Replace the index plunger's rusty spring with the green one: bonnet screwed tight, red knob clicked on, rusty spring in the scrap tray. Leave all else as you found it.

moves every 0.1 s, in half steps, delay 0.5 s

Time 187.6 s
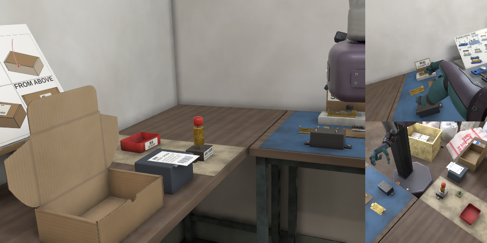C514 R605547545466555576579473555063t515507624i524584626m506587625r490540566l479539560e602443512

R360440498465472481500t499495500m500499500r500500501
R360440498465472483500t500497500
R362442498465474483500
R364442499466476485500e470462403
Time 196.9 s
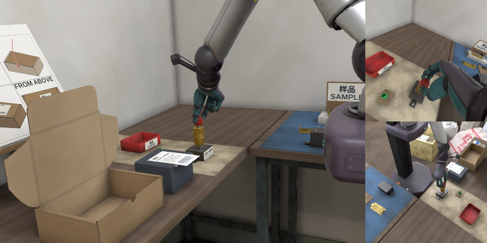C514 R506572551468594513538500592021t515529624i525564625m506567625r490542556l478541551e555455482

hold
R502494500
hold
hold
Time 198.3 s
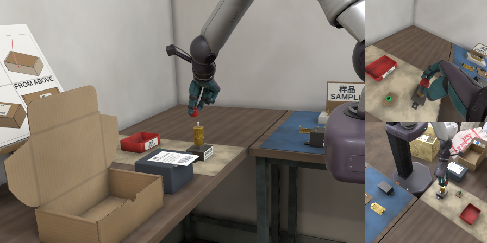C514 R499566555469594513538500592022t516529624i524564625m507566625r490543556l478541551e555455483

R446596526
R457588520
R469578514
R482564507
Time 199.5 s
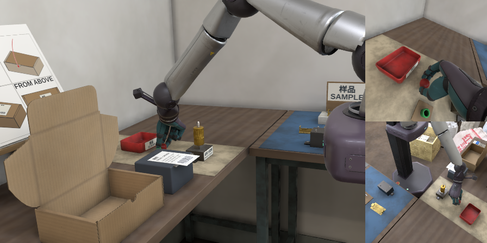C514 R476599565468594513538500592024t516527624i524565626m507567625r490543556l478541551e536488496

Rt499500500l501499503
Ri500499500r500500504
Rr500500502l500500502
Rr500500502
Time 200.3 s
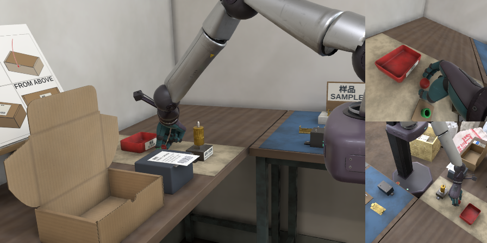C514 R476599565468594513538500592036t515521624i524572625m507572625r490541564l479539557e536489496

hold
R500498498
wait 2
R500472500t500497500i500503500m500503500
R502446498500502500500e511468494
R509420496494520497500e516458491
R518412489489540494500
R527408487483560491500
R534414480480572488500
R543422476478578486500
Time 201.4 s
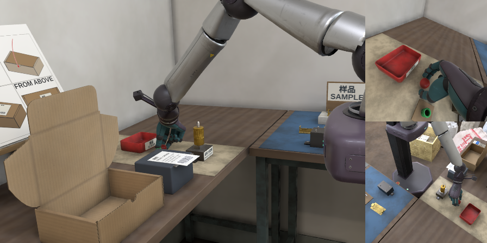C514 R476598565468594513538500592039t515520624i524573625m507574625r490541566l478539559e536486496

R550432471476580485500
R557444468476582485500
R566454466476582485500
R574464463476582485500
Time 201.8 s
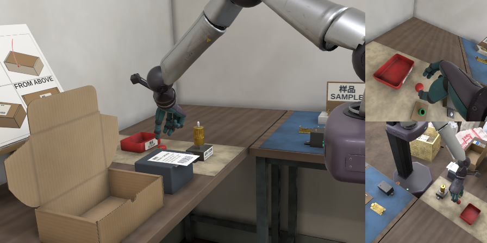C514 R479584564474596515558503581042t515518624i524575625m507575625r490541566l478539559e539481495

R581474460476580485500
R581494460480568488500
R576514465485552491500
R554530474491532494500e512506512
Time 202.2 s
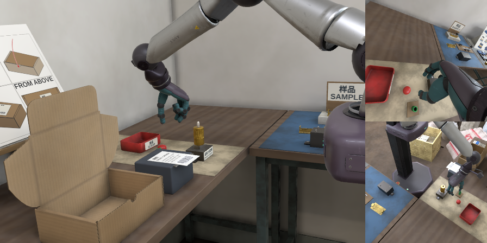C514 R489572559489599510591505542042t515518624i524575625m507575625r490541566l478539559e538483495

R533536486
R514534492
R505526497
R502516498
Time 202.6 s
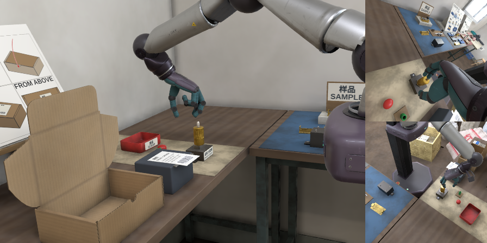C514 R502570553498600502600502504042t515518624i524575625m507575625r490541566l478539559e541485499

R502508498
R502504498
hold
hold
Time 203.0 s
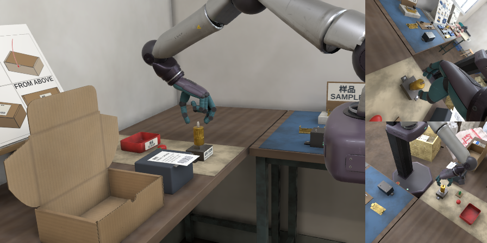C514 R506576551500600500600500496042t515518624i524575625m507575625r490541566l478539559e541487500

hold
R502514498t500501500i500501500
R505528497t501507499i500498500m500497499r500500499
R505536497t500501500i500501500m499500500r500499500
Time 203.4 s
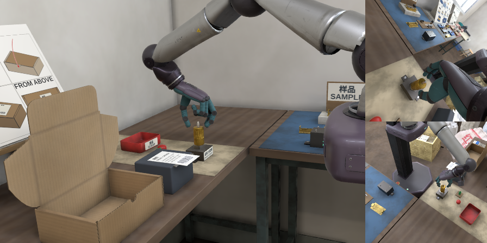C514 R506577551500600500600500496042t515518624i524575625m507575625r490541566l478539559e541488500

R505534497t501508499i500496500m500496499r500500499l501500499
R502524498t500498501i500501501m500501501r500499500l501500500
Rt500506500i500497500m500497500r500500499l501500499
Rt499496501i500501500m500501501r500500501l500500501
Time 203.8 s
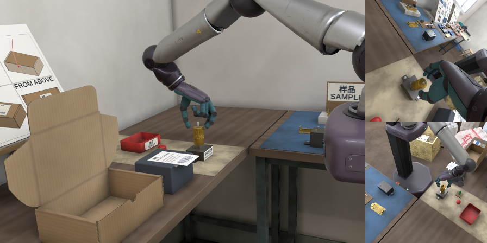C514 R506580551500600500600500497038t515522624i524574625m507574625r490541566l478539559e541489501

Rt500503500i500494500m500495500
Rt500499500m500495500
Ri500495500m500495500
Rt500499500i500494500m500495500
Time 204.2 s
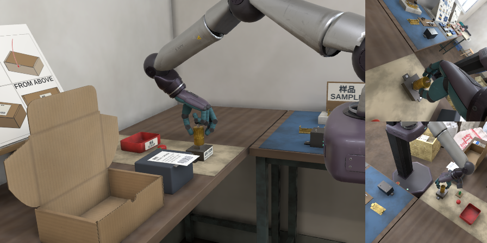C514 R506584551500600500600500496036t515523624i524574626m506573625r490540566l479539559e540491501

Ri500499500m500495500
Rm500495500
Rt500507499i499495499m500497499r500500499
Rt502521495i498487497m500491496r500500497l500500498
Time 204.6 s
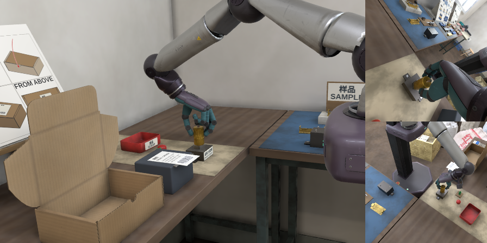C514 R506584551500600500600500496029t515523624i524568626m506567625r490540567l479539560e540491501

Rt503530490i498483495m499486494l501500497
Rt503526491m499487494r500500497
Rt503527491i498483494m499486494r500500497l501501497
R502498498r500500497
Rr500500497l500500498
Rr500500497l500500498
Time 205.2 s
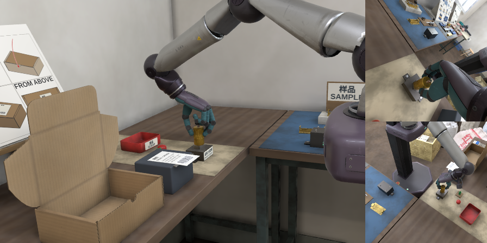C514 R506584551500600500600500496024t515526624i524566626m506564625r490540564l479539558e540491501

hold
R500498498500498500500i497484495m500487495r500501497l500501498
R500498498500494500500
R500498498500488500500
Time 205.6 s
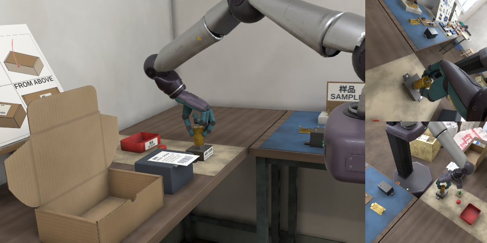C514 R507584551500600500600500497024t514526624i525565626m506564625r490540561l479540555e540491501

R500498498500482500500i497483495r499501498l500501498
R500498500500476500500
R500498500500468500500t503529490i497482494m500487494
R502498500500462500500t502532488i497480493m500485493r500502499
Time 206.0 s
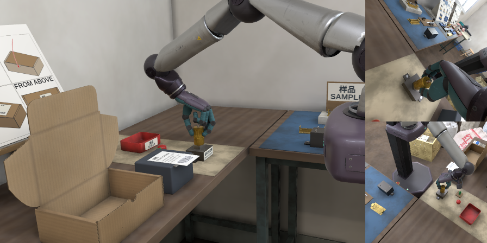C514 R507584551500600500600500498024t515526624i524566626m506564625r490541558l479541553e540491501

R502498500502454500500t502536485i497478492m500484492
R502498502502446500500t500537484i497477491m499483492
R499498504502436500500m499484492
R499498504500422502500t496537484e518444479
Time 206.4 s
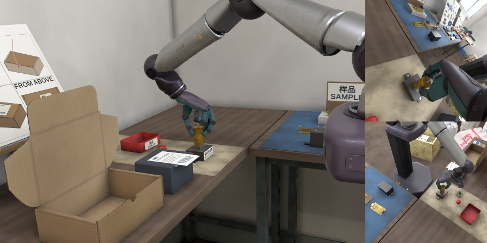C514 R507584551500600499600500510024t517526624i524566626m506563625r490542556l478542551e541488500

R499498504500406502500
R497498504500414502500
R498498500500442500500
R500498498
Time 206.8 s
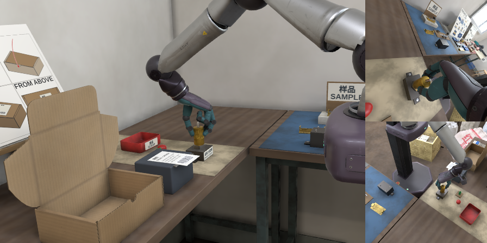C514 R507584551501600500593500536022t521527624i524566626m505561625r490543555l478542551e542482498

Rt502529489i496482494m500485494
Rt503529489
Rt504533487i496480493m500483493
R500498498500492502500m500484493
